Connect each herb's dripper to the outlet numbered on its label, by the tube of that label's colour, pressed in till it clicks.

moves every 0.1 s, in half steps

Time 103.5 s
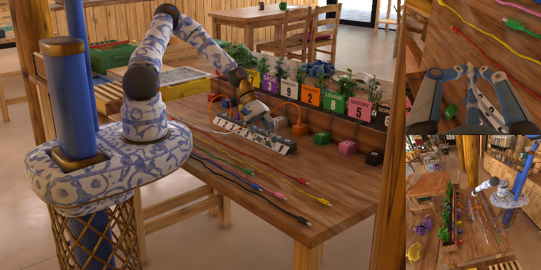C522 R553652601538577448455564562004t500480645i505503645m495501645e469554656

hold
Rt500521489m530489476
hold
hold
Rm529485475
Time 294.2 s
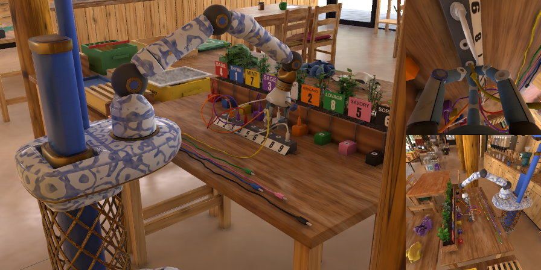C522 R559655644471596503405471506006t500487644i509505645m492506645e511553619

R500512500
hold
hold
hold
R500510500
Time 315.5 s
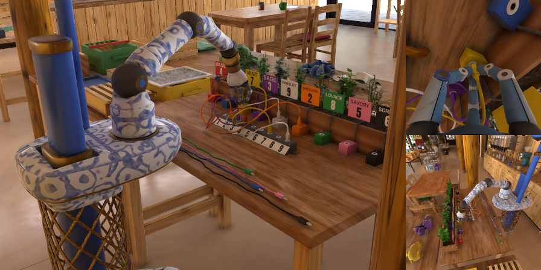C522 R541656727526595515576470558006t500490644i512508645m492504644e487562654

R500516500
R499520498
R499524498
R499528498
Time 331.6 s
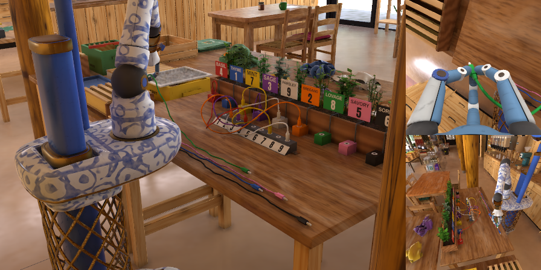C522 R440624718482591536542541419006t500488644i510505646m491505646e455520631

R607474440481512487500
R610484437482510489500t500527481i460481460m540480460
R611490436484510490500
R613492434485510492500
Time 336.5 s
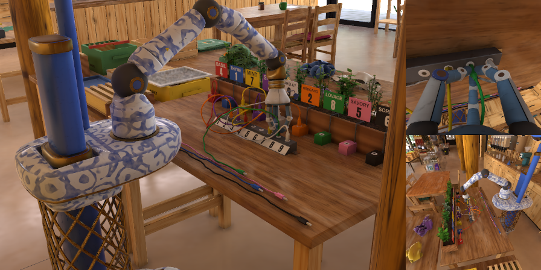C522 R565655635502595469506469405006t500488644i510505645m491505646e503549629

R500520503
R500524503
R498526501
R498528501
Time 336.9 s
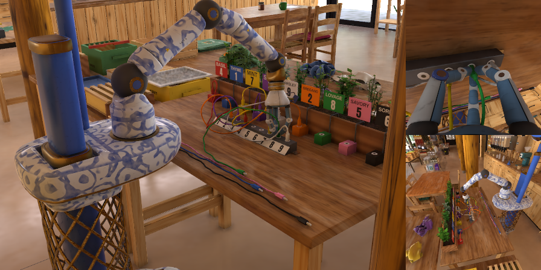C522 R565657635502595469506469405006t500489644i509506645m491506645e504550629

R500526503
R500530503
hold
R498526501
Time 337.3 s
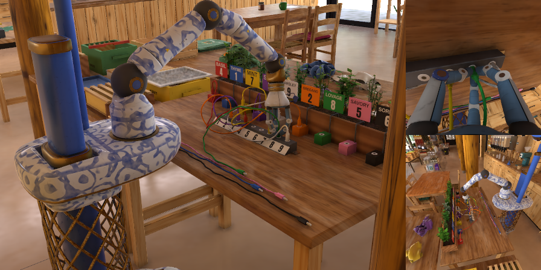C522 R565658635502595469506469405005t500491642i509507646m491508646e504551630

Rt500525483
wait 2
R499516498
R499508498
R500500497
R500494497
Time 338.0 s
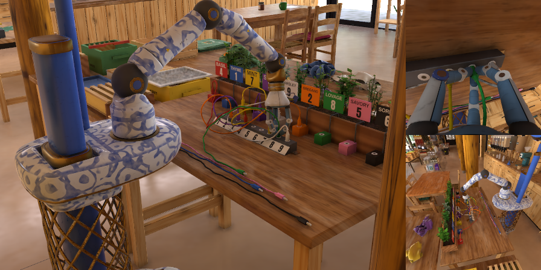C522 R565657635502595469506469405005t500490643i510506646m491507646e504550629

R499494498
hold
hold
Rt500496497i490494491m511493490
Rt500488496i509505499m491506499
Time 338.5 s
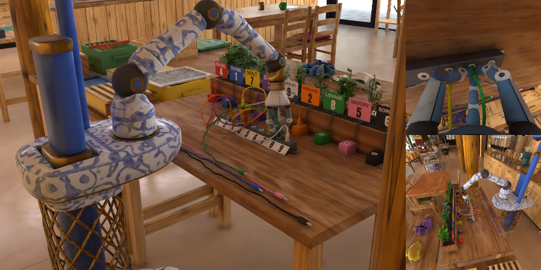C522 R565657635501595469506469405006t500488643i510506646m491506646e504550629

Ri509506499
Rt500488495i508508498m492508498
Rt500490503i506505501m492506501
Rt500493506i501500502m497501502
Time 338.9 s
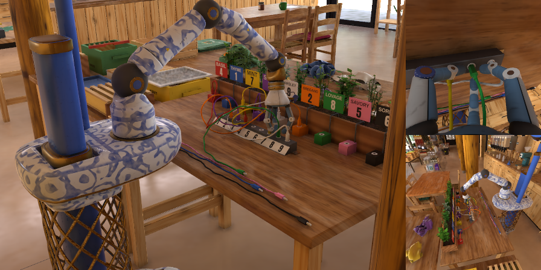C522 R565657635501595469506469405030t500474639i518512644m483512643e503549629

Rt500497507i499498503m500498503
Rt500499504
Rt500500502i498498500
Ri498499500
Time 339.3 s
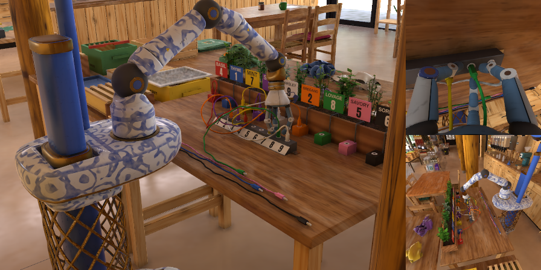C522 R565657635501595469506469405029t500470646i517510646m484510646e503549629

Rt500500501
hold
Rt500501500i508504500m491505500
Rt500495500i513507500m484509500
Rt500488500i517510500m477512500
Rt500487500i513508500m477512499
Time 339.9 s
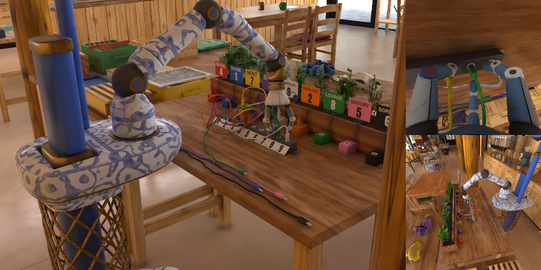C522 R565657635501595469506469405047t500468646i527515647m472517646e503549629

Rt500487501m481509499
Rt500489501m487506499
Rm492503500
Rt500491501m496501501
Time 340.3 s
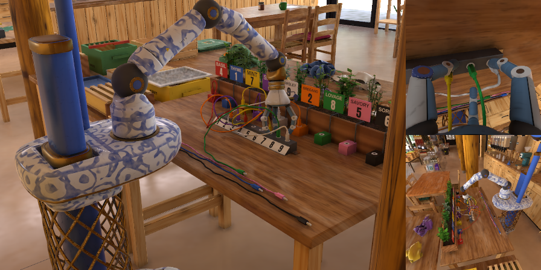C522 R565656635502595469506469405070t500461646i535520647m457525645e503549629

R498500501m498500501
R498480507501500502500t500492502m500499502
R497454515506500500500m502498502
R498426534516500500500t500502500m502498501
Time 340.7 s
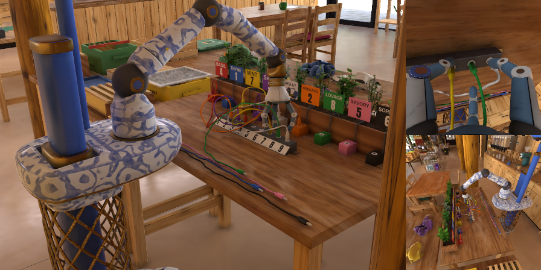C522 R565652637501596471507471404074t500453647i535520647m459523647e502547628

R496408551525500502500t500506500m503498501
R496392556530500504500t500506499m503498500
R494380548527496503500m504498500
R484380512518474503500
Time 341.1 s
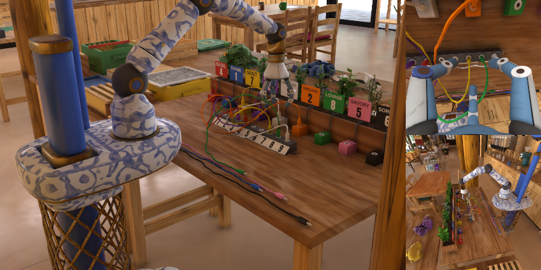C522 R564630647500599490508490401067t500459647i535520647m462521647e497536621

R473396475513452502500m503499500
R471428451507438502500
R474458448503430503500e470458444
R479480455500428503500e479472452
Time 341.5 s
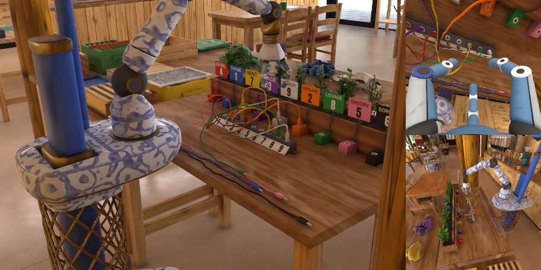C522 R559615642502600496541495409065t500459646i535520647m465520647e488524610

R484490461501428502500
R487498466501428502500
R487502469500428503500
R489504472500428503500
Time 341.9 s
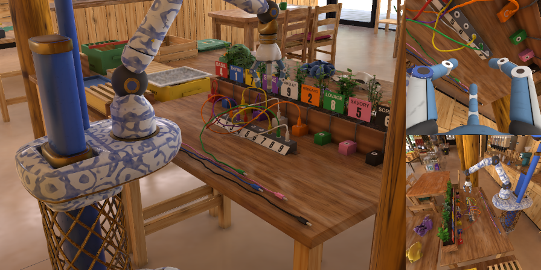C522 R555613633503600498586497448065t500459646i535520647m465520647e485521603

R491508474501430502500
R492508475501430502500
R492508475500428500500
R490508477498428501500
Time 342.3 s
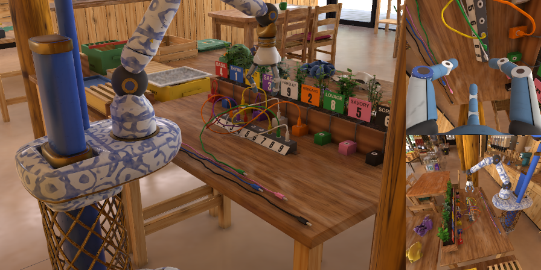C522 R554614628502600500600498491065t500459646i535520647m465520647e484519598

R490508477500428503500
R492508475500428503500
R492508475498428501500
R489508475498428501500
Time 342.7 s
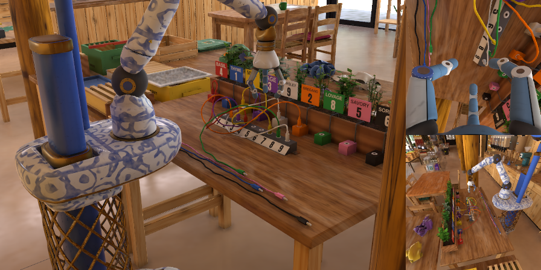C522 R552616623501600500587499549065t500459646i535520647m465520647e484519594

R490508477498428501500
R492508475498428501500
R492506475498430501500
R490506477498430501500e498498476
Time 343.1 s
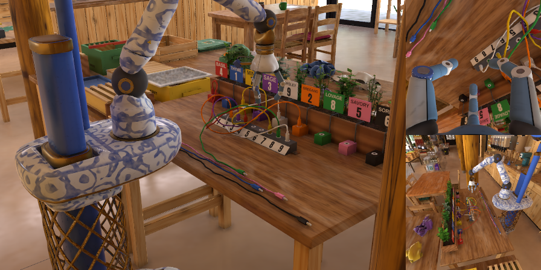C522 R550618618500600499551500586065t500459646i535520647m465520647e483518590

R490508477498428501500
R492508475498428501500
R490508477499430498500
R490508479499436498500
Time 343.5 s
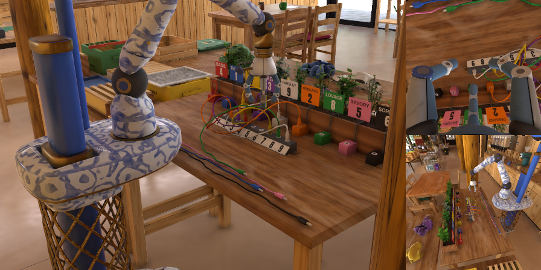C522 R548620613500600498508502600065t500459646i535520647m465520647e482518585

R491506481497442500500
R495504485498454501500
R495504488500468500500
R496502493500484500500
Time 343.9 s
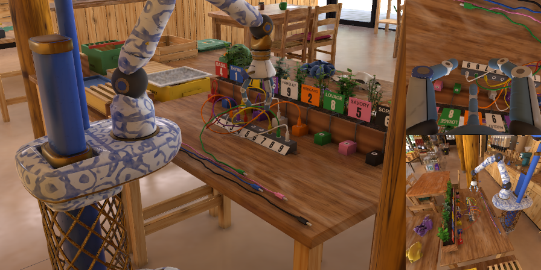C522 R546621609501600498468502595065t500459646i535520647m465520647e481517583

R500500497500494500500
hold
R500500500
B499500500
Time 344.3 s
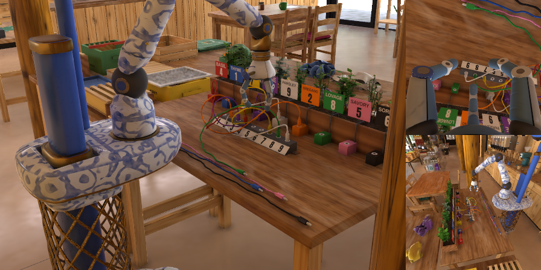C522 R546621609501600498465502594065t500459646i535520647m465520647e481517583

B491497500
B478493500
B465490500
B460488499
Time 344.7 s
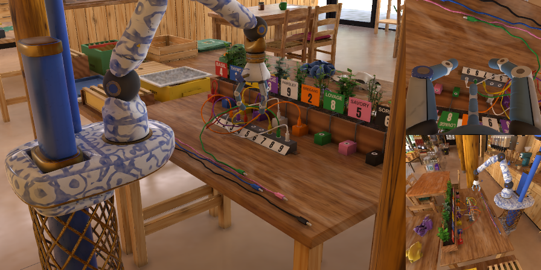C522 R541621602501600498465502594065t500459646i535520647m465520647e476517576

B464489499
B475492500
hold
hold
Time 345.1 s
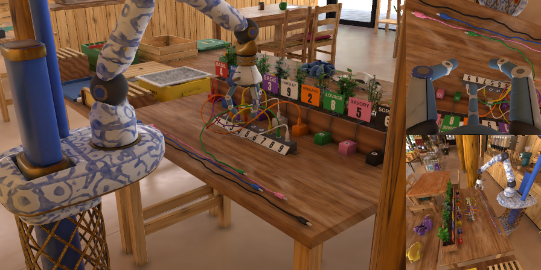C522 R534621593501600498465502594065t500459646i535520647m465520647e469517567

hold
hold
hold
hold
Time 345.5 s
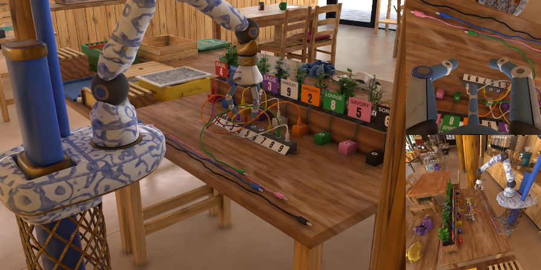C522 R534621593501600498465502594065t500459646i535520647m465520647e469517567

R497518497500494500500
R494540490500488500500
R491560484500482500500
R491572481499478498500
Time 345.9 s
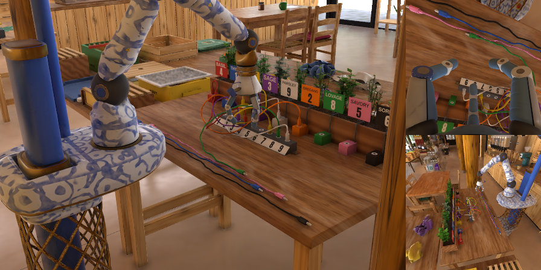C522 R533631591501600498456502590065t500459646i535520647m465520647e472519566

R489584478499474498500
R486590478499472498500
R487584479500474500500
R489574481500476500500
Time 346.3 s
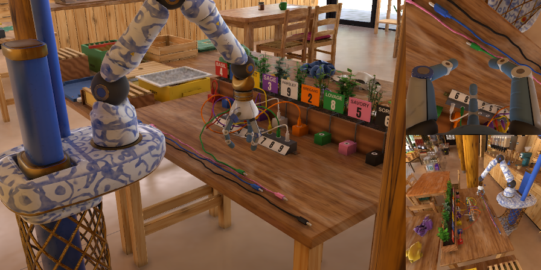C522 R530649586501600498440502580065t500459646i535520647m465520647e480525563

R491558484499482498500
R494542490499486498500
R496522495
hold
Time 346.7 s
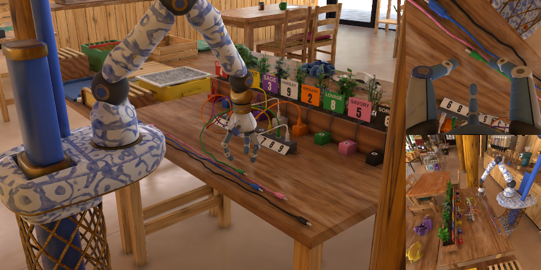C522 R529656584502600497433503574065t500459646i535520647m465520647e485529562

hold
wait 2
Rt500510500i491495500m509495499
R500500500t500511500i488493501m513492500
Rt500509500i488493501m513492500
